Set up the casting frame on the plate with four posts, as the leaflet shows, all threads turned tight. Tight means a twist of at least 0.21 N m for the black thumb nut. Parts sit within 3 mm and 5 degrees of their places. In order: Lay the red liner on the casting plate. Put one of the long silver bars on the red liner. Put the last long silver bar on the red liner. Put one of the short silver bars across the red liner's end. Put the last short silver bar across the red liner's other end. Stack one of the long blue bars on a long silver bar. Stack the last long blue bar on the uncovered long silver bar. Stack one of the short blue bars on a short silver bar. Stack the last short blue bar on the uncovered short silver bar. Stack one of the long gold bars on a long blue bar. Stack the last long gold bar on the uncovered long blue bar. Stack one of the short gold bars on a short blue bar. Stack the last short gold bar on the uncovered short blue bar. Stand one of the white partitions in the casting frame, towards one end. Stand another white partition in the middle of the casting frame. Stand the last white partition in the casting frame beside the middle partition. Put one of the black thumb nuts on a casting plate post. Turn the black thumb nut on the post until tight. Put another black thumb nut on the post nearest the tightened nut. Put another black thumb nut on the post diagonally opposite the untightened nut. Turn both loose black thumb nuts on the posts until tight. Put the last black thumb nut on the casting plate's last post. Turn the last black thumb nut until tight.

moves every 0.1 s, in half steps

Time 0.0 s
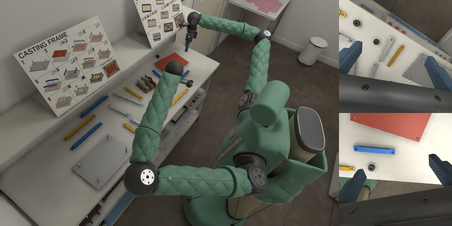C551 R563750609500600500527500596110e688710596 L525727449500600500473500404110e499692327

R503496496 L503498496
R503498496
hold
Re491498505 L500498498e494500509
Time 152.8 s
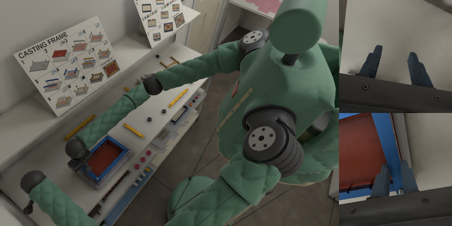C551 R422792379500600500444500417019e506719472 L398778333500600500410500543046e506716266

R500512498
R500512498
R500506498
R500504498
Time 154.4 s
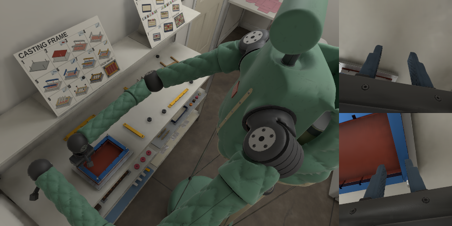C551 R424786382500600500443500418034e507718478 L397778347495600503411494544046e504718272

R554458572500508500500 L502492626508504514500
R567470591500510500500 L503494633508504514500
R576482602500512498503 L507500635508506514500
R579488607500512498500 L511508634508506514500
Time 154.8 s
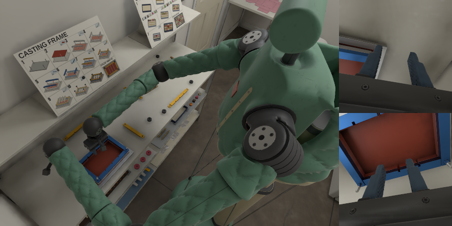C551 R437779400500600500437500422036e516720500 L398777375486599509413484547046e501723286

R583492608500512498500 L516520629508504512500
R583496608500512498500 L522532621505504507500
R582498612500514498503 L527542623502504502500
R582500612500514500500 L525542622500504500500
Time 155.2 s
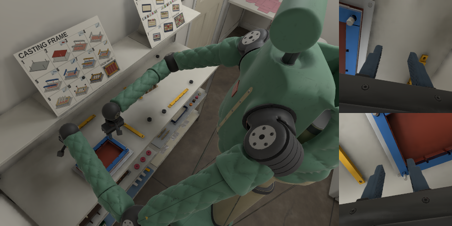C551 R457778427500600500429500430040e533720523 L403786406482597513416478549046e499729303

R582500610500512500500 L519540623497504495500
R581500607500512498500 L507534621492504490500
R580500609500512498500 L499526622490504488500
R580498609500512498500 L490518618488504486500
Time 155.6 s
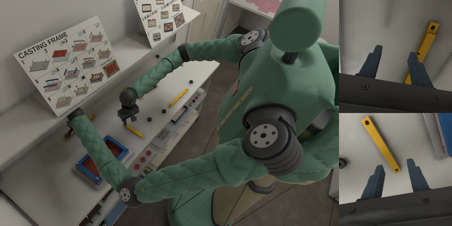C551 R474778451500600500423499436040e553716545 L403794433490599508416487553046e494729329

R583498608500512498503 L487512607488502486500
R580498603500512500500 L485504585490502488500
R580498603502514500504 L487502561493502491500
R581498603500514498500 L493500537495502493500
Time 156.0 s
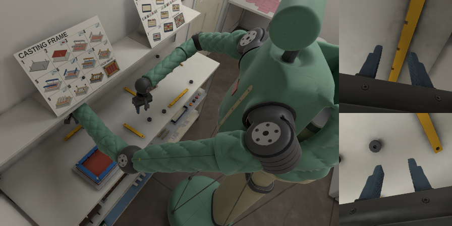C551 R491779474500600500417500444044e574706563 L400796451499600501416499555046e489719358

R581498603500512498500 L497500518
R576498600500512500500
R569498591500510500500 L500496498
R560498577500508500503
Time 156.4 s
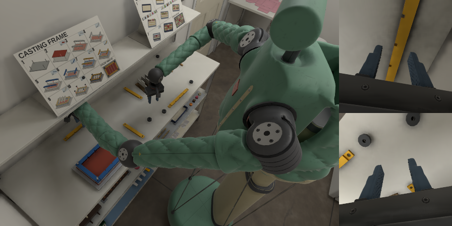C551 R507779495500600499413499451047e595690576 L400796453500600500417500555046e488716363

R543498556500506500500
R528498537500506498500
R515498519
hold
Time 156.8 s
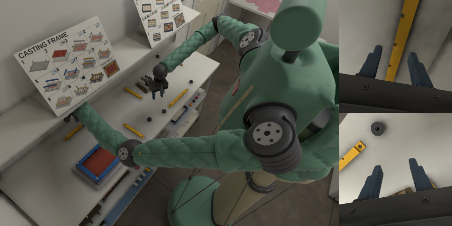C551 R512779503500600499411500454047e603682580 L400796453500600500417500555046e488716364

R504498499502500500500
hold
R502496498
L501496496500500500496
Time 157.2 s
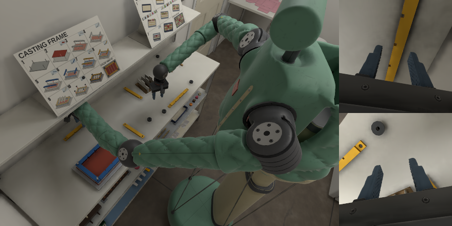C551 R512779503500600500411500454047e603681580 L400796453500600500417500555046e488716364

L495500493
L491510492500500500492
L493522493
L497524493
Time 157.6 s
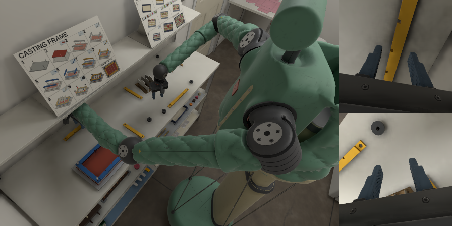C551 R512779503500600500411500454047e603681580 L397800452500600500417500555040e488715366

L501520494
L503510496
hold
hold
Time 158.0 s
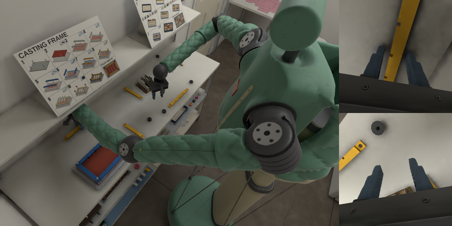C551 R512779503500600500411500454047e603681580 L397803451500600500417500555038e489715368

L503496496500500500462
hold
hold
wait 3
L505488497
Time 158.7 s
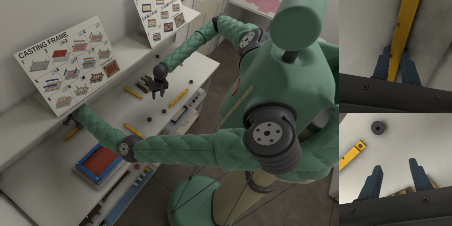C551 R512779503500600500411500454047e603682580 L397803451500600500417500555020e489714368

L505480497
L508470491502500502500
L516466480504500503500
L529470462505500505500
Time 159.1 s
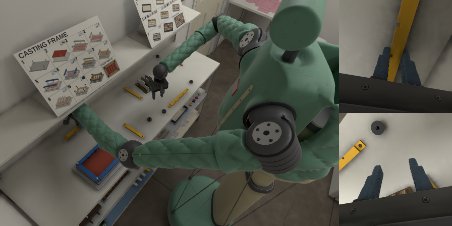C551 R512779503500600500411500454047e603681580 L399798450499600500417499555020e489718361

L539478450507500507500
L547486441508502510500
L551488440508502510500
L552488436507500509500
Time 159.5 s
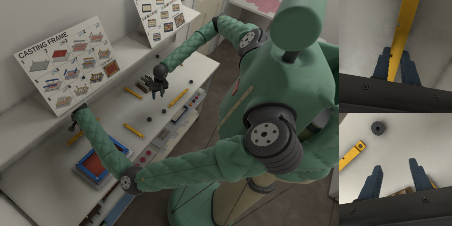C551 R512779503500600500411500454047e603681580 L408795438491599506418489556020e494729337

L547484437505500507500
L545476437503500505500
L541466440
L539456440496500497500
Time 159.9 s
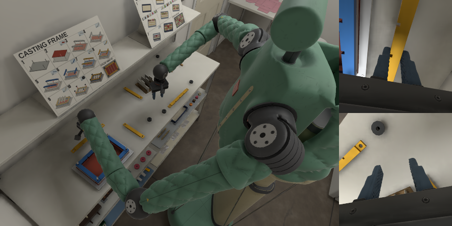C551 R512779503500600500411500454047e603681580 L418790425487599508418485555020e500734318

L535450439495500493500
L537460441492500486500
L537472441491500482500
L531486453491500484500
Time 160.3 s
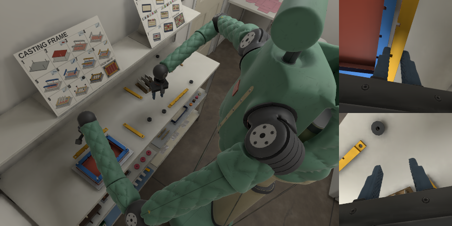C551 R512779503500600500411500454047e603681580 L425782412495600503417494556020e502733307

L520494467494500489500
L511498484
hold
hold
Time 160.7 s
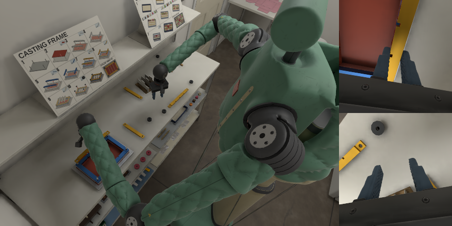C551 R512779503500600500411500454047e603681580 L428782408500600500417500556020e502732305

hold
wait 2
L501496494
L501498494
hold
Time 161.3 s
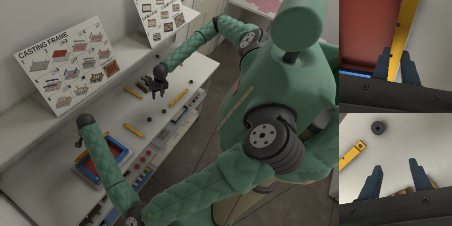C551 R512779503500600500411500454047e603681580 L428782408500600500417500556020e502732304

hold
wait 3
L500498498
L500498498498500500500
L500498500
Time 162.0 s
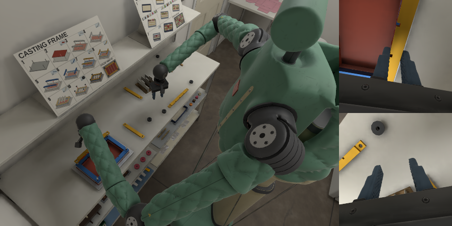C551 R512779503500600500411500454047e603681580 L428783408500600500417500556020e502732305

L500500500
L502506498
L502510498
L502516498
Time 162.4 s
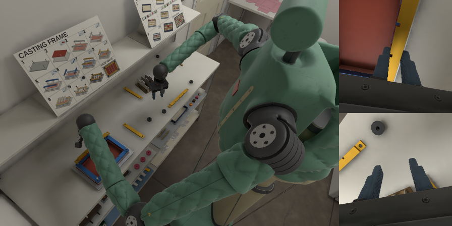C551 R512779503500600500411500454047e603681580 L428784408500600499417501556020e502733305

L502520498
L503522496
L501520496
L500514498
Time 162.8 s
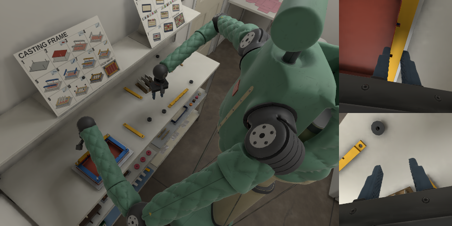C551 R512779503500600500411500454047e603681580 L428789408500600499417501556020e503734306

L502508500
L502504498
hold
hold
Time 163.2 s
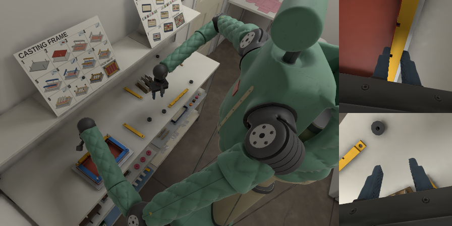C551 R512779503500600500411500454047e603681580 L428791408500600500417500556020e503734306

L502496498
hold
L500494498
L500494500
L500494500
L498494502
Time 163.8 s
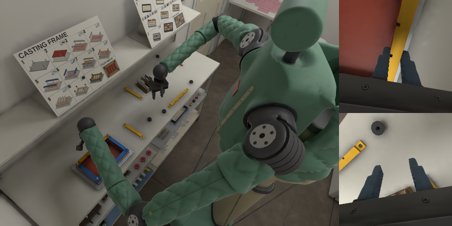C551 R512779503500600500411500454047e603681580 L428791408501600499417501556020e503734307

L498496502
R502498498 L496498501502502500510
R510502504500508500500
R522508512500516500500 L496498501502500502507
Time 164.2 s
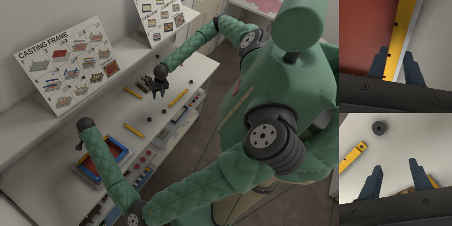C551 R513779503500600500410500456047e604681580 L427791408501600499417501556030e503734307

R540514525500530500500
R559522537500546500500 L502494498500500502504
R577530548500560500500 L502486498
R591538559500572500500 L501476494502500500508
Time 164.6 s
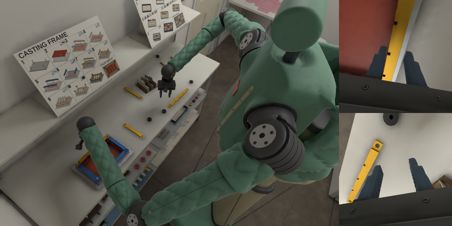C551 R527786513500600499400500494047e613674583 L427790409500600499417501556035e503734307

R598540566502578500500 L497468481
R598540566502578500500 L490462464
R582532553500566500500 L484460442
R564526540500552500500 L477464423500500500504
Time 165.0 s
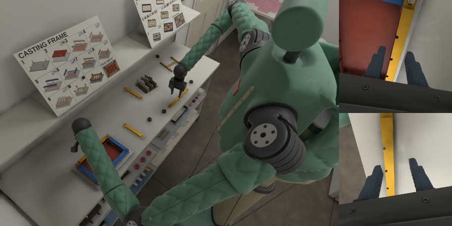C551 R546794526500600500411500546047e623660585 L424782399500600500417500556039e502731301

R546518528500536500500 L470474401
R531510520500524500500 L467484387500500500503
R515502509 L464490378
L466492382
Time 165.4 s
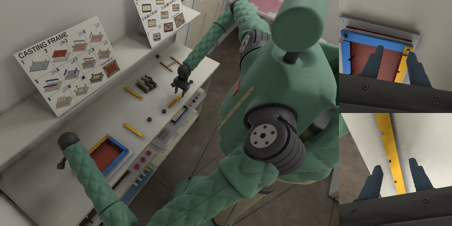C551 R551797530500600499419500559047e625656586 L417779379500600500417500556042e503726285

L466494382
L467494387500500500504
L472494404
L475494421
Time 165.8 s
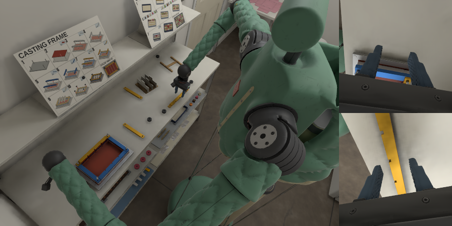C551 R551797530500600499419500558047e625656586 L409778353500600500417500556046e506721272

L485496447
L492496466
L497496483
hold
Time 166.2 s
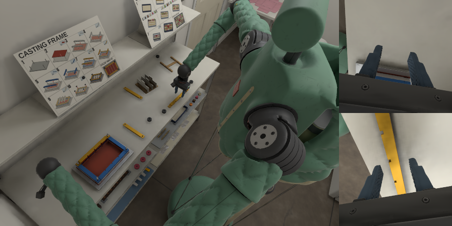C551 R551797530500600499419500558047e625656586 L407778347500600500417500556046e507719269

hold
hold
R501500494502502500494
R502506490502504500491
R502516490
